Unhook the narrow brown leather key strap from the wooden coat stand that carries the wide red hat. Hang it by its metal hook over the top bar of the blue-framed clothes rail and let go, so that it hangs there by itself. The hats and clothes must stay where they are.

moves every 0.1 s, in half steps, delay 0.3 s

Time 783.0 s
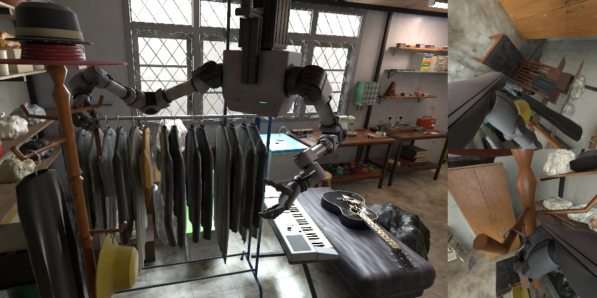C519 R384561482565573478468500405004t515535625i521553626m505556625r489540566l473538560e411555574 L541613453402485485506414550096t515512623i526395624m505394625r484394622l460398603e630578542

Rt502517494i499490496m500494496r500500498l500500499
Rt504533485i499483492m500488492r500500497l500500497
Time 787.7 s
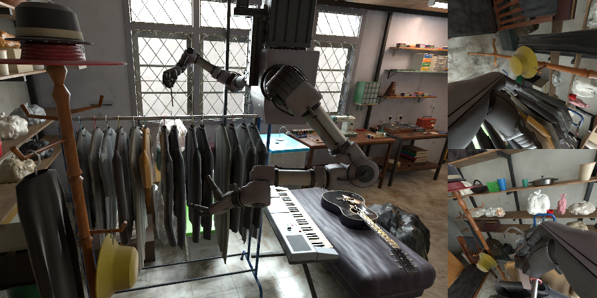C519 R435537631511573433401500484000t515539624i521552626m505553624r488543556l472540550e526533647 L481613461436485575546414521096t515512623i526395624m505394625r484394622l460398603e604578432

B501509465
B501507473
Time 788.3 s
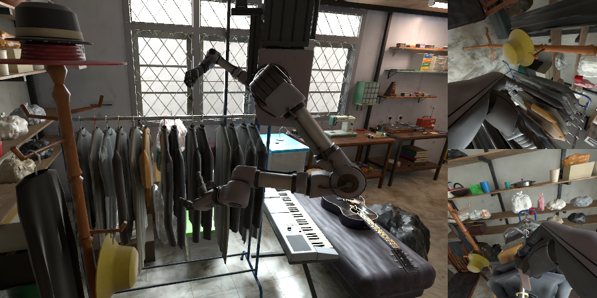C519 R455537643500573432400500500000t515539624i521552626m505553624r488543556l472540550e548533643 L473613468449485585548414514096t515512623i526395624m505394625r484394622l460398603e589578419

hold
hold
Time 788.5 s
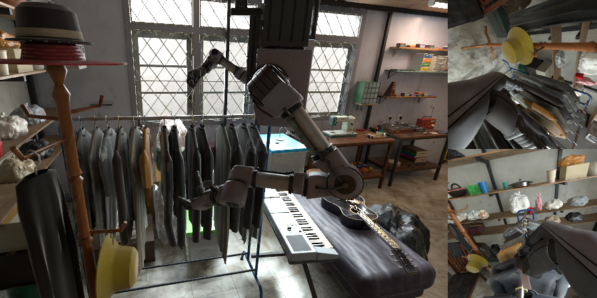C519 R457537644500573432400500501000t515539624i521552626m505553624r488543556l472540550e549533643 L473613469450485585549414513096t515512623i526395624m505394625r484394622l460398603e589578419

hold
R517510513498492501500
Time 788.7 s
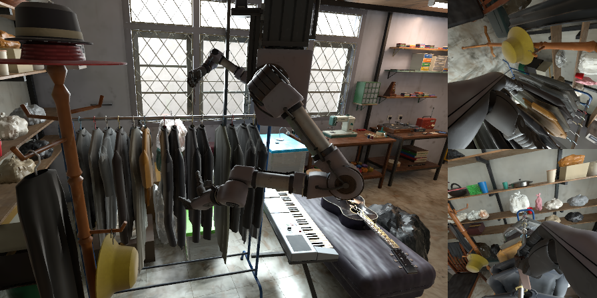C519 R457537644500573432400500500000t515539624i521552626m505553624r488543556l472540550e548533643 L473613469450485585549414513096t515512623i526395624m505394625r484394622l460398603e589578419

R539524528498484504500t508538478i498473485m500485492
R554534537498478504500
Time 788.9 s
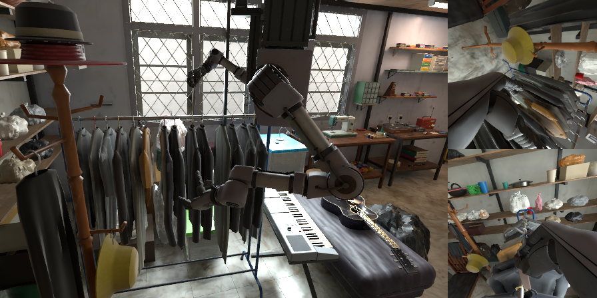C519 R457537644500573432400500499000t515539624i521552626m505553624r488543556l472540550e548533643 L473613469450485585549414513096t515512623i526395624m505394625r484394622l460398603e589578419

R562546541496476505500
R557560535496478505500
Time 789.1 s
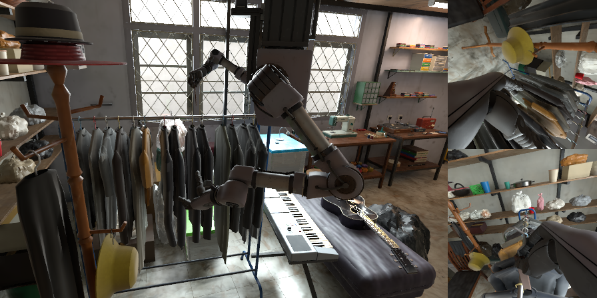C519 R461539647503572431400499495000t515539624i521552626m505553624r488543556l472540550e550532644 L473613469450485585549414513096t515512623i526395624m505394625r484394622l460398603e589578419

R548574527499484503500
R534588516501490502500
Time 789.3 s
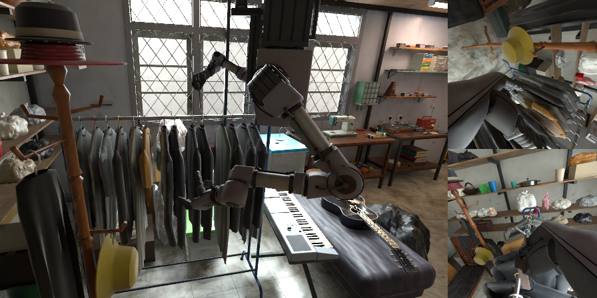C519 R469546652509571430401496484000t515539624i521552626m505553625r488543556l472540550e551531644 L473613469450485585549414513096t515512623i526395624m505394625r484394622l460398603e589578419

R523594507
R517596501
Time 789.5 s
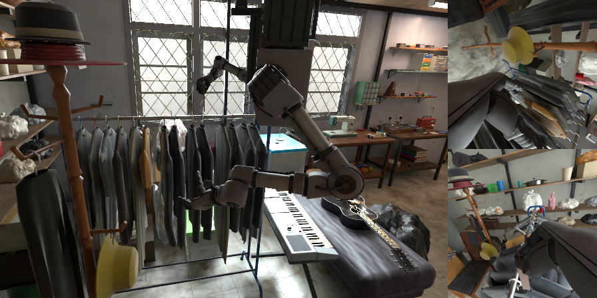C519 R473553654511571431402495479000t515539624i521552626m505553625r488543556l472540550e553532644 L473613469450485585549414513096t515512623i526395624m505394625r484394622l460398603e589578419

R514598500
R514598500500500500500
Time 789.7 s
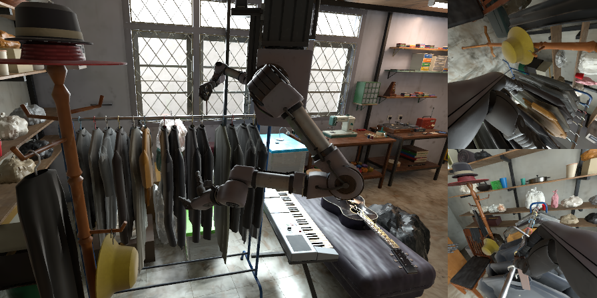C519 R476563655512571431403495478000t515539624i521552626m505553625r488543556l472540550e554533643 L473613469450485585549414513096t515512623i526395624m505394625r484394622l460398603e589578419

R514592500
R510570501
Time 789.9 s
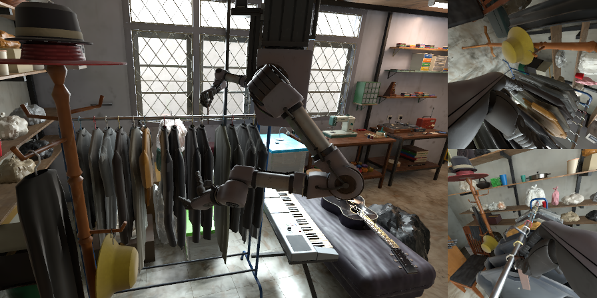C519 R477573655512571431403495478000t515539624i521552626m505553625r488543556l472540550e555537643 L473613469450485585549414513096t515512623i526395624m505394625r484394622l460398603e589578419

R506548501
R503526501
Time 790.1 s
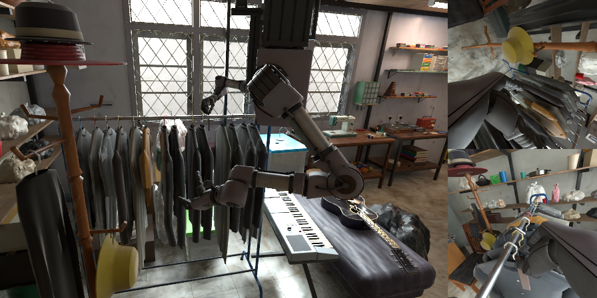C519 R479586655512571430403495478000t515539624i521552626m505553625r488543556l472540550e554542641 L473613469450485585549414513096t515512623i526395624m505394625r484394622l460398603e589578419

hold
hold
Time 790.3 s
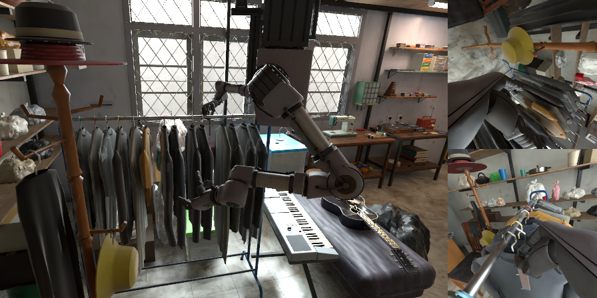C519 R480590655512571431403495478000t515539624i521552626m505553625r488543556l472540550e554545640 L473613469450485585549414513096t515512623i526395624m505394625r484394622l460398603e589578419

hold
hold
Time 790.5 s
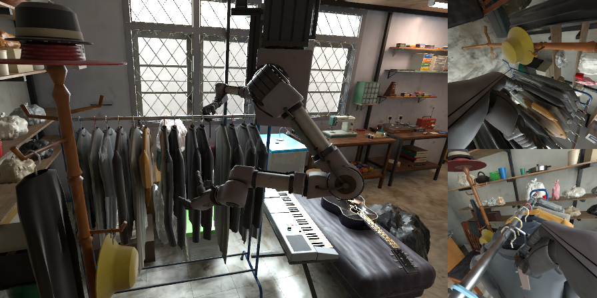C519 R480591655512571431403495478000t515539624i521552626m505553625r488543556l472540550e553545640 L473613469450485585549414513096t515512623i526395624m505394625r484394622l460398603e589578419

R509502485501500502500
R517504468
R520508464501500502500
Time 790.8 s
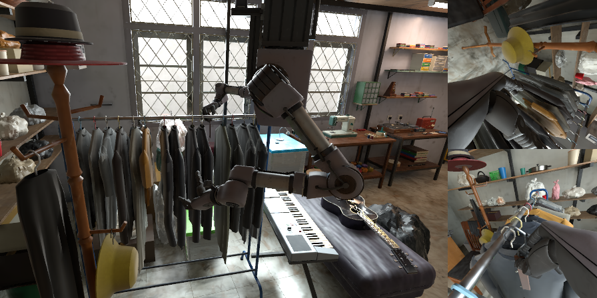C519 R480591655512571431403495478000t515539624i521552626m505553625r488543556l472540550e553545640 L473613469450485585549414513096t515512623i526395624m505394625r484394622l460398603e589578419

R515510467
R510514475501502502500
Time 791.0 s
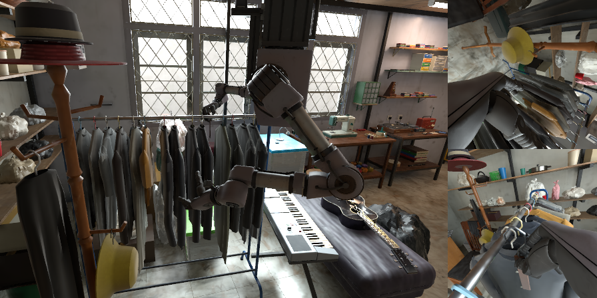C519 R481591653512572431403494478000t515539624i521552626m505553625r488543556l472540550e558541642 L473613469450485585549414513096t515512623i526395624m505394625r484394622l460398603e589578419

R507518481
R506520487
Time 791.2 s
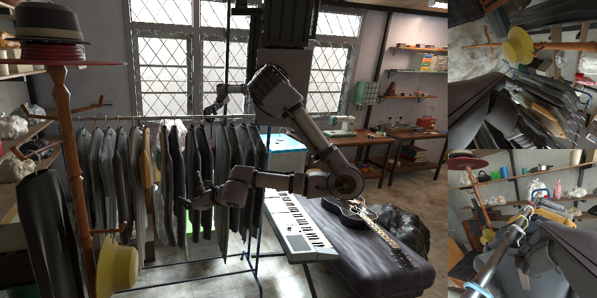C519 R484592648511572432403494478000t515539624i521552626m505553625r488543556l472540550e562535643 L473613469450485585549414513096t515512623i526395624m505394625r484394622l460398603e589578419

R504520488
R503522493
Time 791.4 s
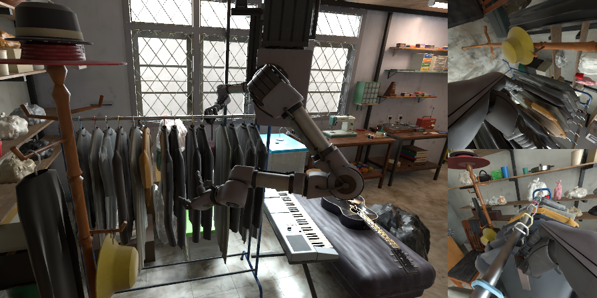C519 R484594646510572432403494478000t515539624i521552626m505553625r488543556l472540550e563532643 L473613469450485585549414513096t515512623i526395624m505394625r484394622l460398603e589578419

R502520496
R501512497
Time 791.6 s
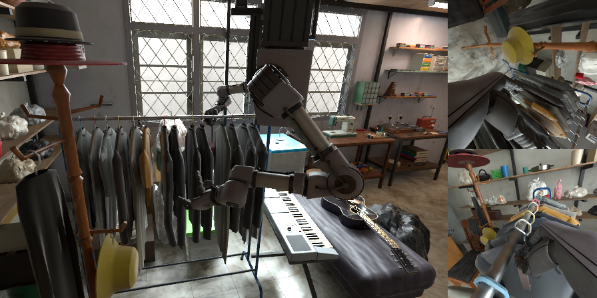C519 R485597645510572432403493478000t515539624i521552626m505553625r488543556l472540550e563532643 L473613469450485585549414513096t515512623i526395624m505394625r484394622l460398603e589578419

hold
hold
